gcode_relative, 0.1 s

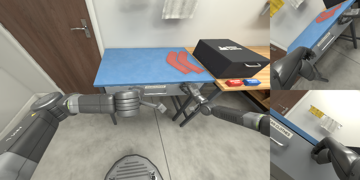R 588 -427 109, 80 18 -58, 56 13 82, 0, tips 15 40 124, 22 50 125, 4 47 124, -12 48 120, -28 53 109. L 416 -66 215, 13 -4 -99, -93 34 -14, 62, tips 15 -8 125, 21 -85 126, 4 -85 125, -12 -86 122, -28 -88 110. Base. Head -6 40. Camera 149 -11 615, 66 -8 -75, -10 -99 1

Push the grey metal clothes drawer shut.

T1 G91 G1 X-10.2 Y0.3 Z3.7 A-0.2 B1.2 C0.5 S0.0
T2 G91 G1 X0.5 Y0.0 Z-0.2 A0.0 B0.0 C0.0 S62.1
